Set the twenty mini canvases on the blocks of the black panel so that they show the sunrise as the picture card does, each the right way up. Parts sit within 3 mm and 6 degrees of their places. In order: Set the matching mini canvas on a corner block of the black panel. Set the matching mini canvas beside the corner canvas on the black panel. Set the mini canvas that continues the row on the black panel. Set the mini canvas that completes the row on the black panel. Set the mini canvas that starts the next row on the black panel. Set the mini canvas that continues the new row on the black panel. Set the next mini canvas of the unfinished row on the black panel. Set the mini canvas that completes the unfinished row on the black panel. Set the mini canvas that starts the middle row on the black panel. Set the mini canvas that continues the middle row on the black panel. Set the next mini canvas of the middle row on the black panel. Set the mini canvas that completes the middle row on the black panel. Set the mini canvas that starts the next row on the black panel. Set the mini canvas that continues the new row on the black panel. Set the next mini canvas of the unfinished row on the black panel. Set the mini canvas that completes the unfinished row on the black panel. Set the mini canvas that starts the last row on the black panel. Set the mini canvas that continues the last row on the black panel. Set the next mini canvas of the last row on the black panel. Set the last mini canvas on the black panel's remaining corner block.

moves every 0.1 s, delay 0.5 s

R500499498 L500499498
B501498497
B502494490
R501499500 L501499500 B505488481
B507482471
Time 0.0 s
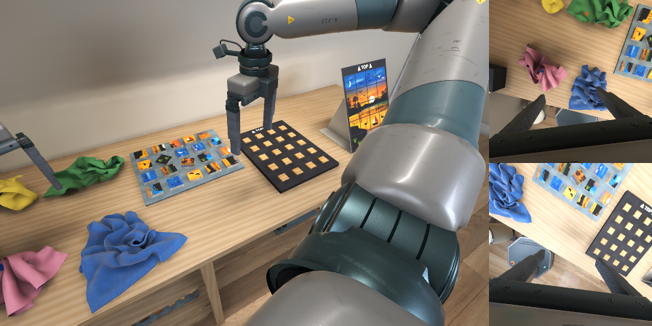C542 R505587374500600500561500579128e589512364 L383596326500600500561500579128e369539243 E448542

B510476461
B511470452
B513465444
B514462437
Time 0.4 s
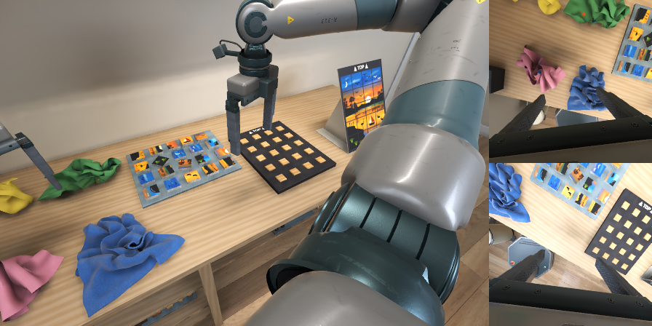C542 R505587375500600500561500579128e588512365 L383596326500600500561500579128e369539242 E448542

B515458431
B516454426
B517452423
B517451420
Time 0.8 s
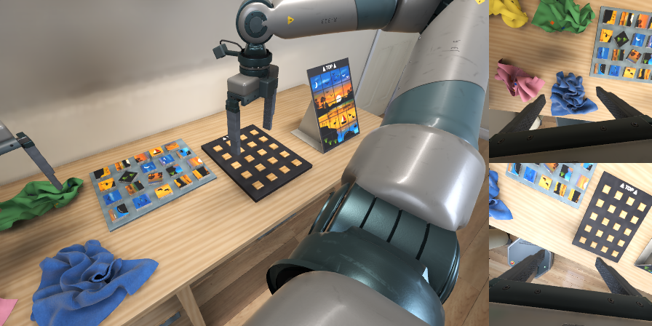C542 R505587375500600500561500579128e586512364 L383596327500600500561500579128e369539238 E448542

B517450419
B517450419
B517451420
B517452423
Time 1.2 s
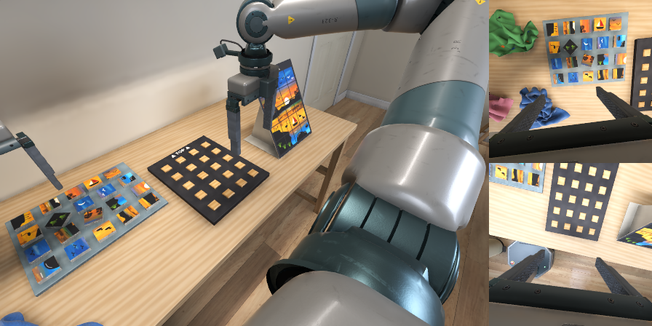C542 R505587375500600500561500579128e585512363 L383596326500600500561500579128e369539236 E448542

B516455427
B515458432
B513462438
B512467445
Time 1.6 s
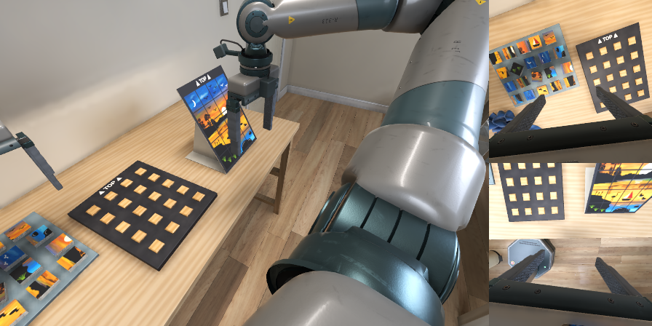C542 R505587374500600499561501579128e585512363 L383596326500600500561500579128e368539235 E448542

B511472453
B509477462
B507483472
B505489481
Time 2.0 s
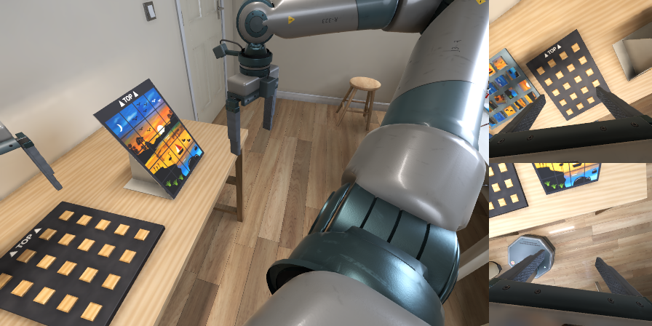C542 R505587374500600499561501579128e585512363 L383596326500600499561500579128e368539237 E448542

hold
hold
hold
hold
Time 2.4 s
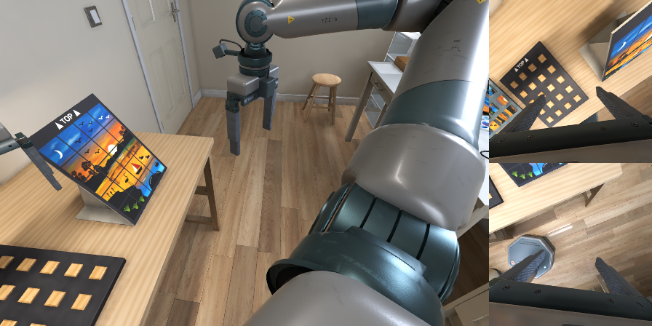C542 R505587374500600499561501579128e587512363 L383596326500600499561500579128e368539239 E448542

hold
L501499500
E512500
E536501
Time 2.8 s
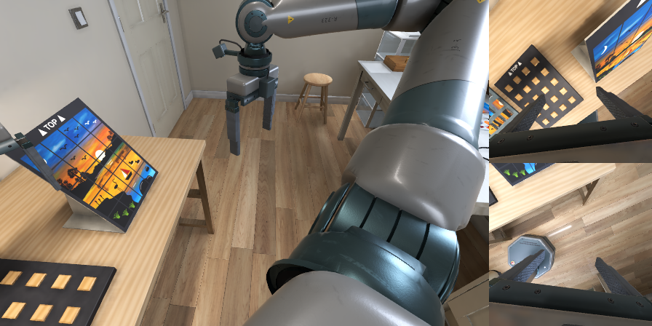C542 R505587374500600500561500579128e589512364 L383596326500600500561500579128e369539242 E448542

E569502
E601504
E627505
E644505
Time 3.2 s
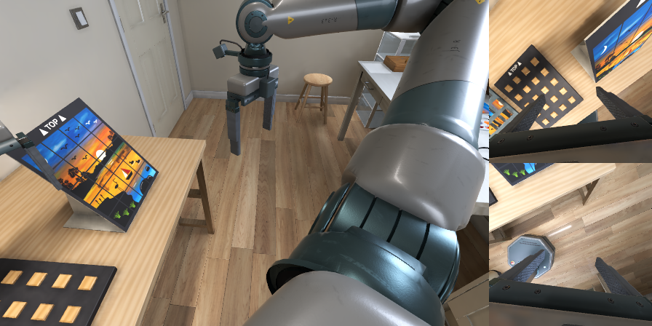C542 R505587374500600499561501579128e589512363 L383596326500600500561500579128e369539243 E448542

E649505
E643504
E624504
E596503
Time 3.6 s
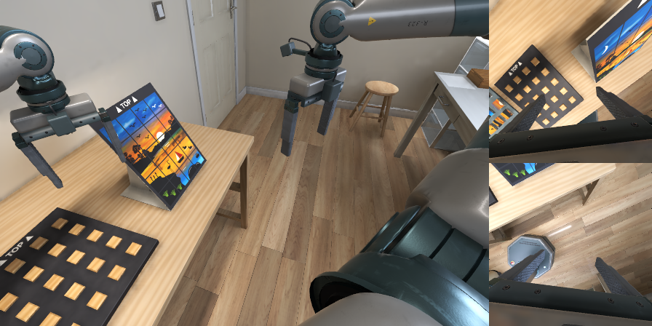C542 R547587367500600500582500557128e624512331 L416596357500600500582500557128e378539282 E465542

E560502
hold
hold
hold
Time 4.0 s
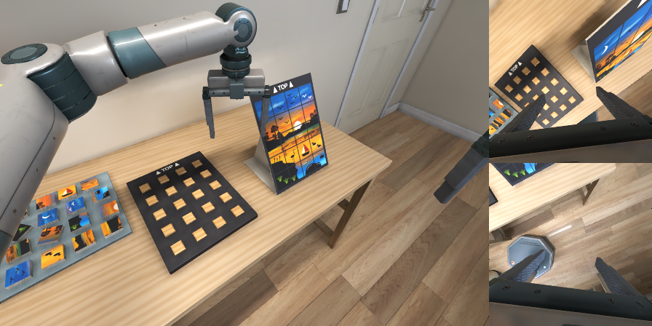C544 R617587314500600500600500498128e658511240 L505595383500600500600500498128e430538344 E501543

hold
hold
hold
L487501498500502500460
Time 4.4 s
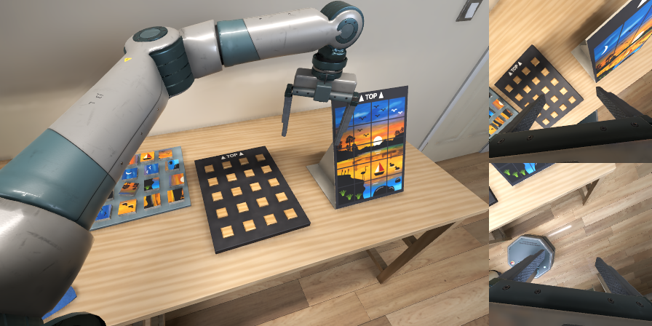C544 R634587280500600500596500472128e654511198 L545595376500600500596500472128e462538359 E517544

L475503498500504500460
L457506497500506500460
L444508497500508500466
L435510496500510500500
L430511495500511500500e432508501
L428511494499511500500
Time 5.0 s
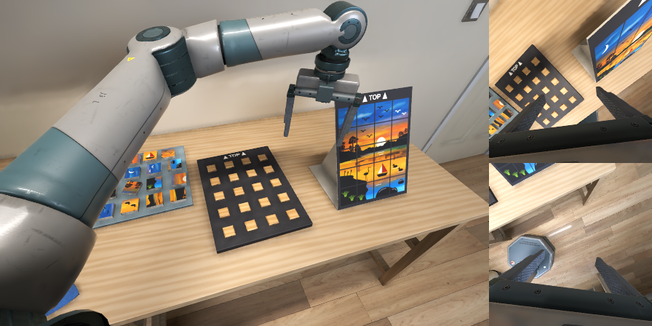C544 R634587279499600500596500471128e654511197 L544595376500600500596500470113e462538359 E517544

L427512494499511500500
L427512494499511501500
L427512495499512501500
L427512495499512501500
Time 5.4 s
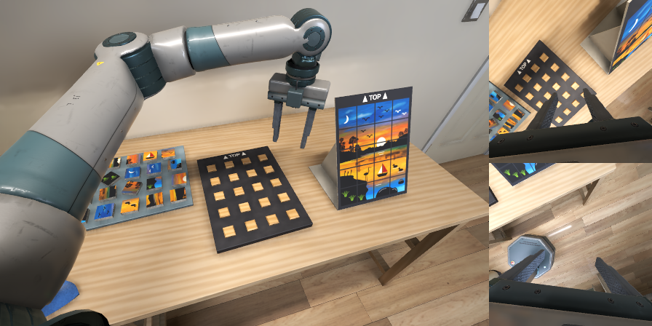C544 R634586279499600500596500471128e654511197 L527598375500600501592500462064e446541361 E517544

L427513495499512500500
L427514494500511500500e435510475
L427515495500511501500e437508472
L428515495500511501500
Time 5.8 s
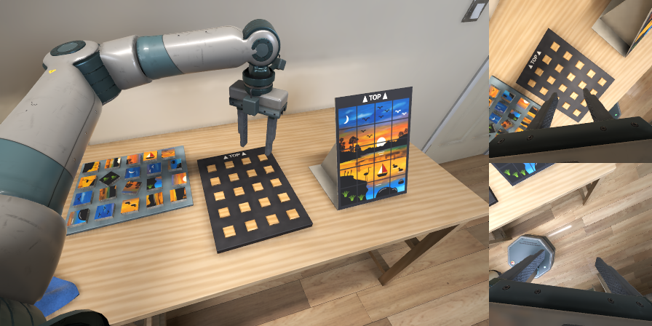C544 R634587279499600500596501471128e654511196 L504602373500600500587500451064e423544360 E517544

L428515495499511501500
L428516494499511500500
R499499499 L428517494500511500500
L429517495500511500500
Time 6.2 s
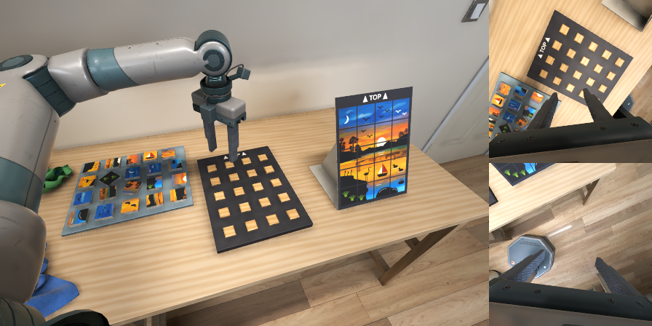C544 R634587279499600500596501471128e654512196 L481607372500600500580500440064e401548353 E517544

L429518495500511501500
L430519495500511501500
L430520495500511501500
L430520495500511500500
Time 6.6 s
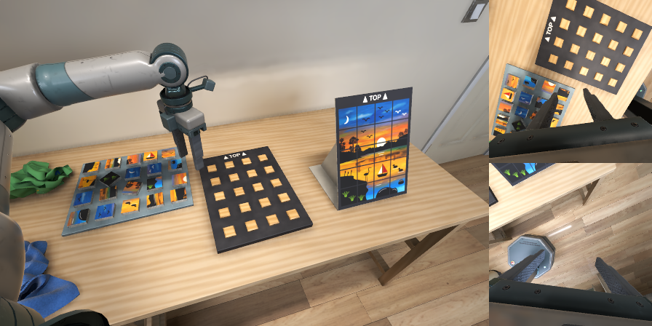C544 R634587279499600500596501471128e655512197 L459612371500600500571500430064e382551342 E517544

L430521494500511500500
L430522495500511500500
L430523495500511501500
L431524495501511501500
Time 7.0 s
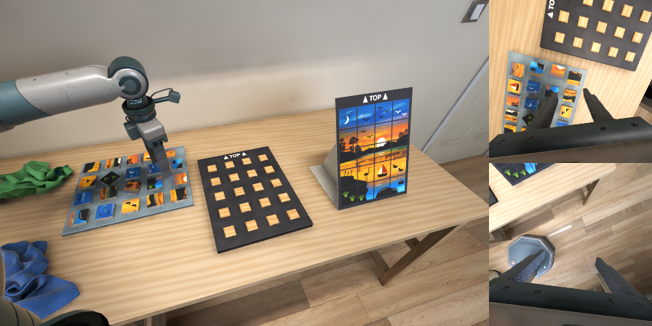C544 R634587279500600500596500471128e655512197 L436618369500600500562500422064e365554327 E517544

L432525495501511501500
L432526495501510500500
L433526495500510500500
L436526495500510500500
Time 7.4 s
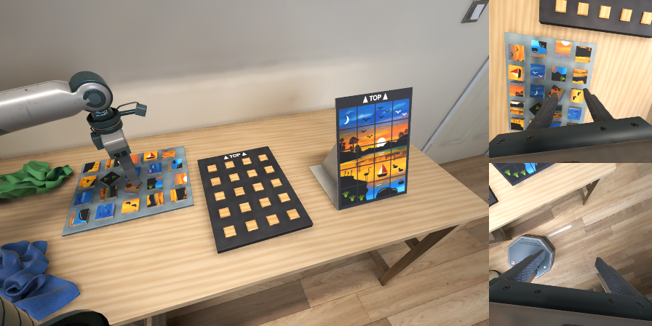C544 R634587279500600500596500471128e655512197 L414625368501600499552499415064e353556312 E517544

L441525495500509501500
L450521496501508501500
L461516497501506501500
L476510498
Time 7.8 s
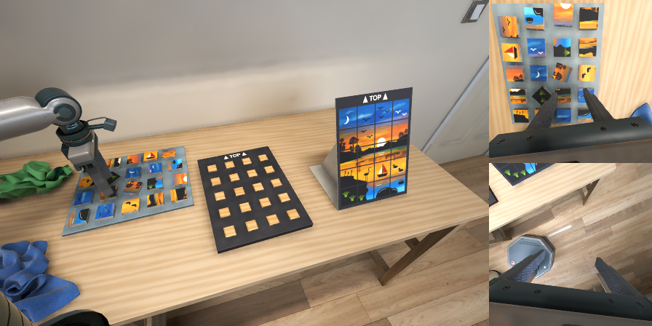C544 R635587279500600500596500471128e655511197 L392634367500600500541500409064e346555298 E517544

hold
hold
hold
hold
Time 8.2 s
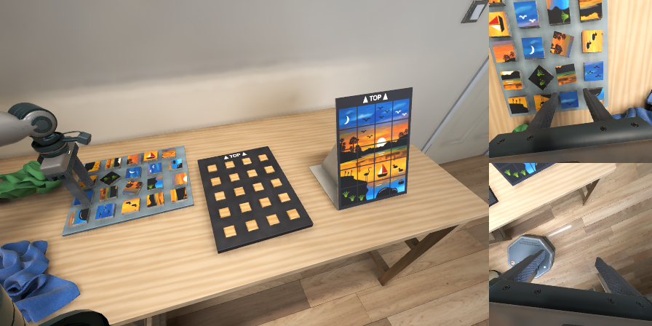C544 R635587280500600500596500471128e655511197 L374642366500600499532499405064e343554290 E517544

hold
hold
L500498499
L500498498
hold
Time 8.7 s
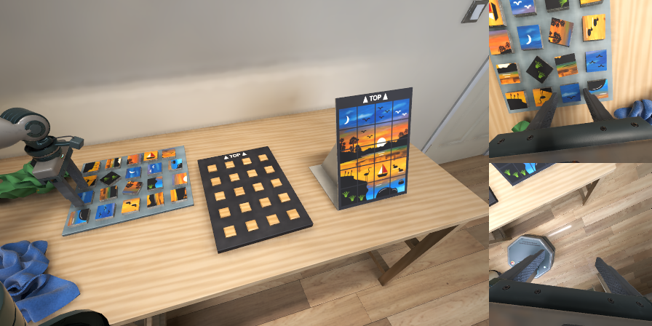C544 R635587280500600500596500471128e655511197 L370644365500600500530500405064e342554288 E517544

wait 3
L501501499500501500500
L501503499
L501505499
L501506499
L501506499
L500506499
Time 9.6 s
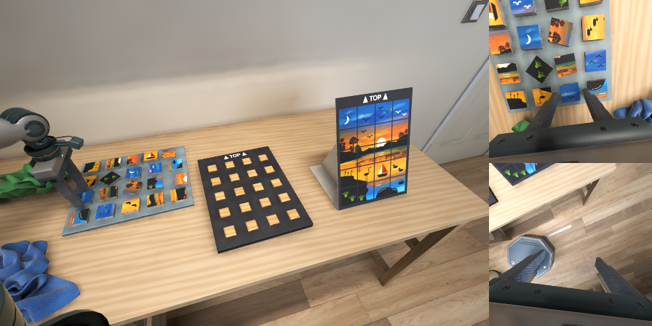C544 R635587280500600500596500471128e655511197 L369644365500600500530500405064e342553288 E517544

L500505499
L500505499
L500504499
L500503499
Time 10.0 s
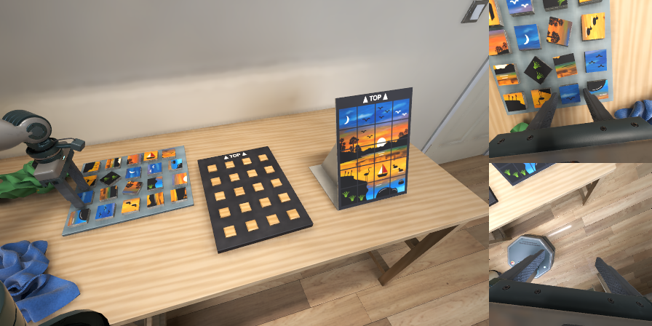C544 R635587280500600500596500471128e655511197 L370646365500600500529500404064e342554288 E517544

L500503500
hold
L501502499
L501502499
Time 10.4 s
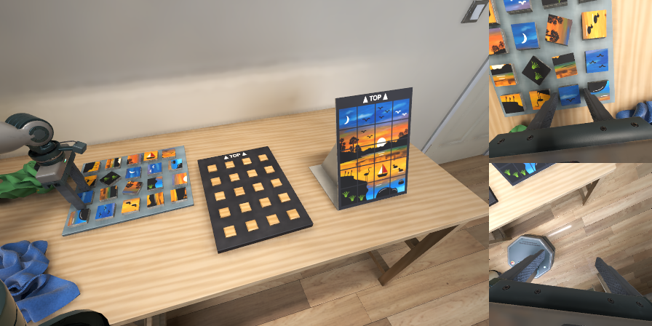C544 R635587280500600500596500471128e655511197 L370648365500600500529500404064e342554289 E517544

L500502499
L500502499
L500502499
L500503499
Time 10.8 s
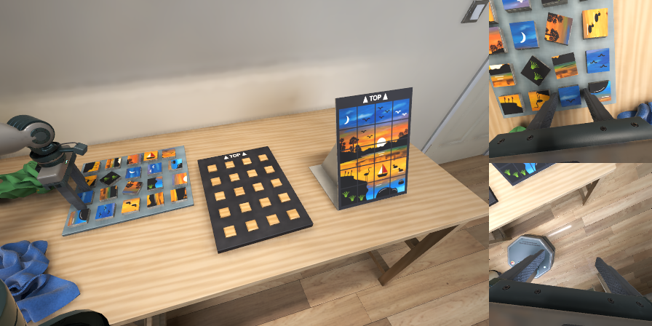C544 R635587280500600500596500471128e655511197 L370649365500600500529500404064e342554289 E517544

L500499499
hold
hold
hold
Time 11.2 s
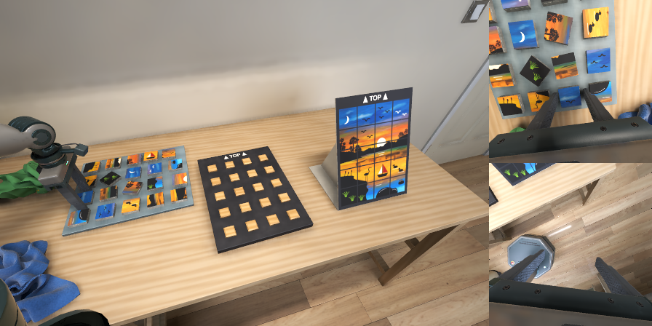C544 R635587280500600500596500471128e655511197 L370650365500600500529500404064e342554289 E517544

hold
hold
hold
L500498499500501500500
L500497499
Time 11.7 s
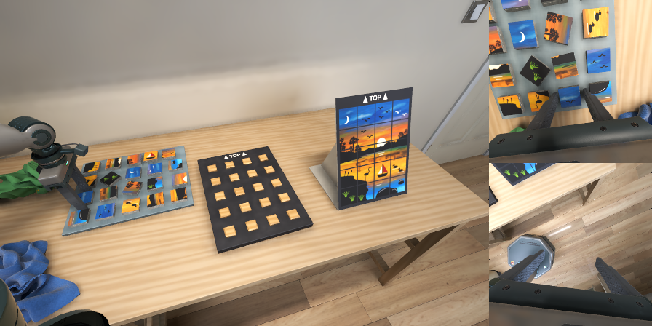C544 R635587280500600500596500471128e655511197 L370650365500600500529500404064e342554289 E517544

hold
L500497499500500500481
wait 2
L500499499500500500493
L500498499
L500492499
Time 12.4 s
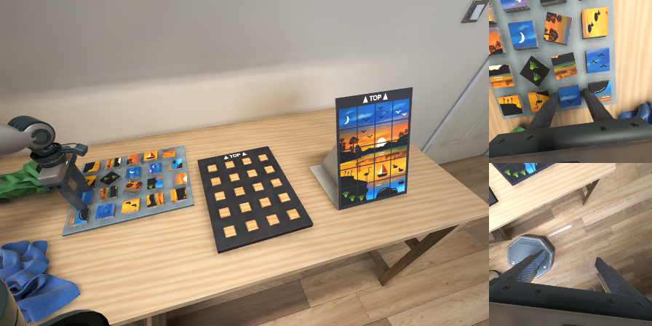C544 R635587280500600500596500471128e655511197 L370649365500600500528500404064e342554289 E517544

L501485500501500500504
L505478501501499500500
L511475503500496500500
L524474507500491500500
L538476512500485500500
L552482517500480500500
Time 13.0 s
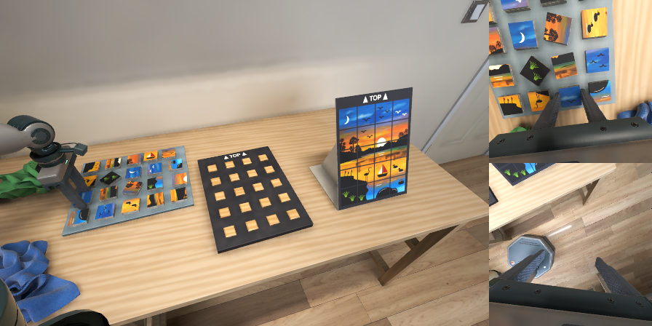C544 R635587280500600500596500471128e655511197 L370649365500600500528500404049e342554289 E517544

L562489520500476500500
L567494522500474500500
L570497523500473500500
L570498523500472499500
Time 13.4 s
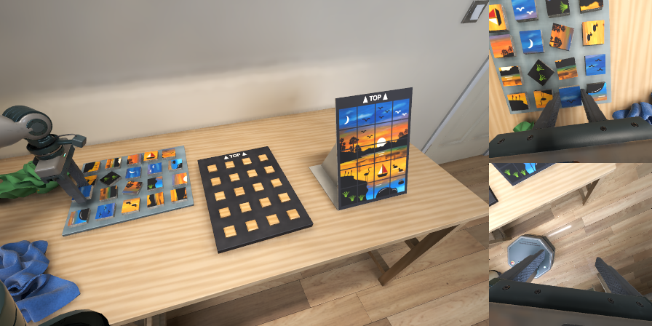C544 R635587280500600500596500471128e655511197 L373642366500600500532500405049e342554289 E517544

L570499523500472499500e534511553
L570499522500472499500
L570499522500472500500
L571499523500472500500
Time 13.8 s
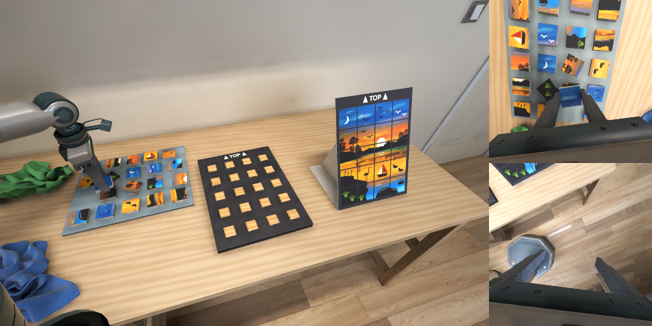C544 R635587280500600500596500471128e655511197 L391637372500600500554500416049e347557300 E517544

L571499523500472500500
L571499523501473500500
L570499523501473500500
L570499523501472500500e555506542
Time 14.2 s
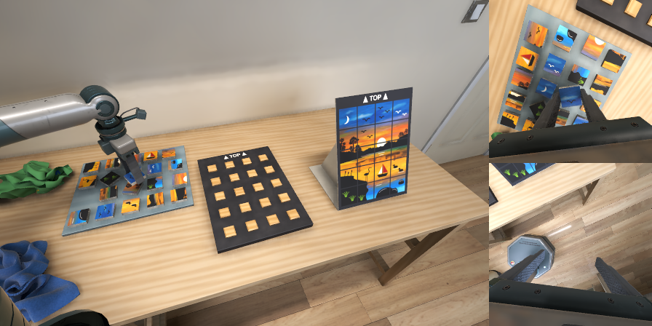C544 R635587279500600500596500471128e655511197 L413637380500600500577500436049e357561317 E517544

L570499523501472499500
L570499523501472499500
L569502522501473499500
L566505521501474500500
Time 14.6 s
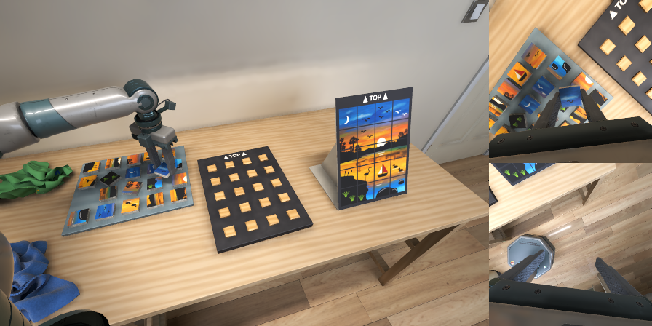C544 R634587279500600500596500471128e655511197 L436637387500600499593500463049e371564333 E517544

L561508520501476500500
L551509516501480500500
L539508512501485499500
L523505507501490499500
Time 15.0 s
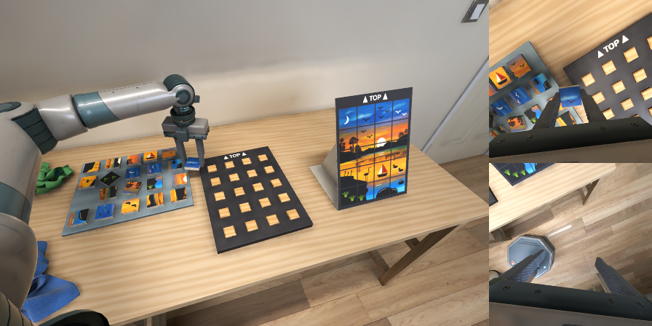C544 R634587279500600500596500471128e655511197 L458637395500600499600500494049e389567346 E517544

L511503503
hold
hold
hold
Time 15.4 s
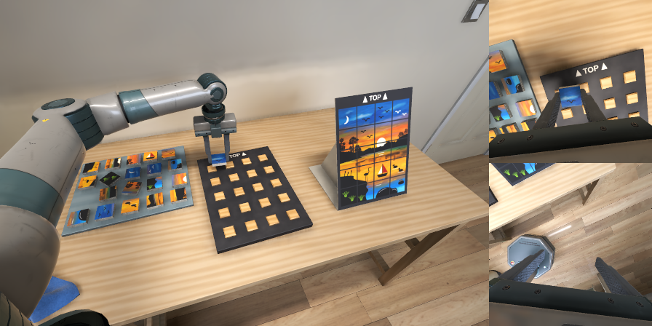C544 R634587279500600500596500471128e654511197 L478640402499600499598501521049e408570354 E517544

hold
hold
L498499500
L497499500
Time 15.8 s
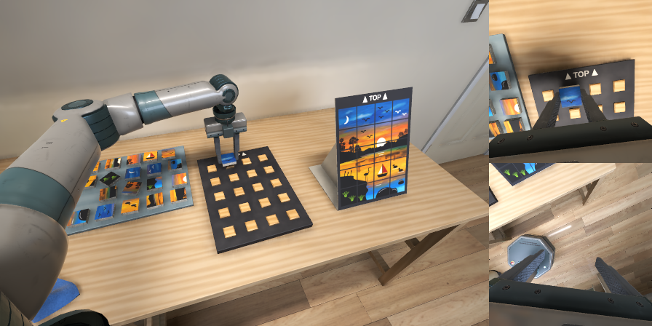C544 R634587279500600500596500471128e654512196 L484641404500600500596500529049e413571356 E517544

hold
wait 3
L501501499
L503504498
L503508498e508501503
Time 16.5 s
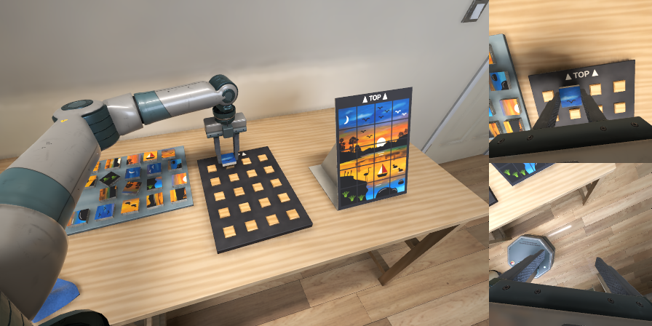C544 R634587279500600500596500471128e654512196 L484641404500600500596500529049e413571356 E517544

L502511499
L500511500
L500511499500500500500
L499509499
L499506499
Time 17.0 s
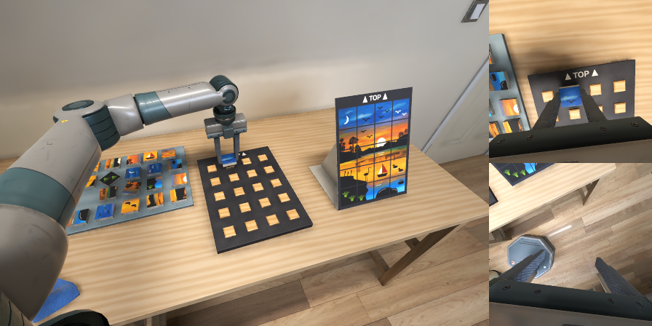C544 R634587279500600500596500471128e654512197 L485642404500600500596500529049e414571356 E517544

L499503499
L499502499500500500510
L499501499500500500505
hold
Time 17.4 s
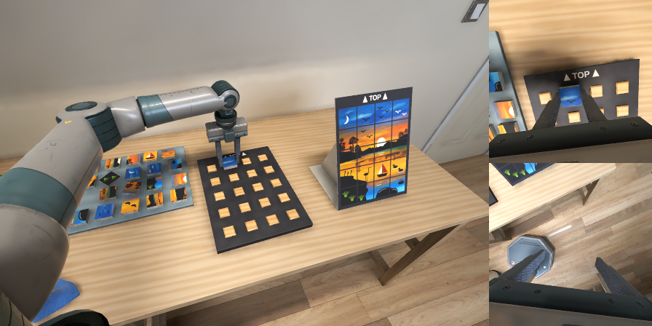C544 R634587279500600500596500471128e654512196 L485646404500600500596500529049e414572356 E517544

hold
L500498500
L500492500
L499485499
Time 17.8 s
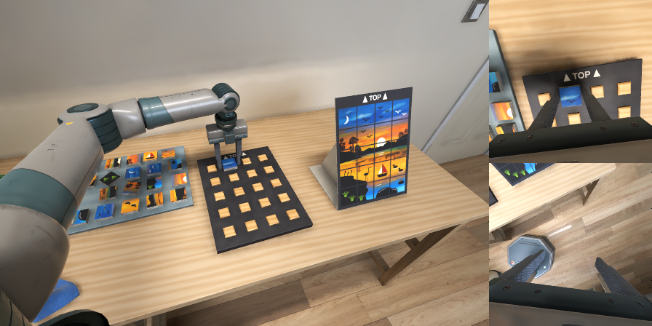C544 R634587279500600500596500471128e654512196 L485647404500600500596500529058e415573356 E517544

L493479498500503500500
L484476497500507500500
L470477496500515500500
L455481495500523500503
L442487493500531500500
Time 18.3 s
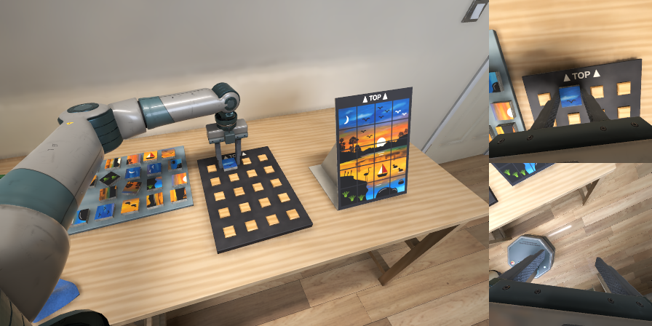C544 R634587279500600500596500471128e654512196 L485647404500600500596500529054e415573356 E517544

L432492492499536500500
L427496491499539500500e446491475
L425498491499540500500e445490471
L424499491500540500500
